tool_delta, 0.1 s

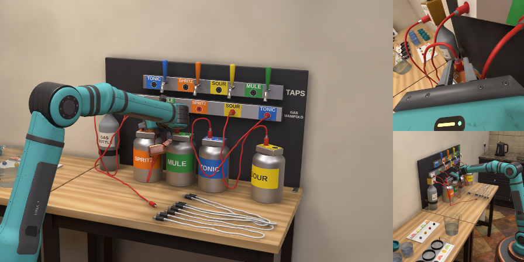R -196 489 2029, -61 34 71, 76 0 65, 24. Camera 1493, 1 24 97, 100 -3 0

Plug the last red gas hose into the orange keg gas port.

R500500500500501500505
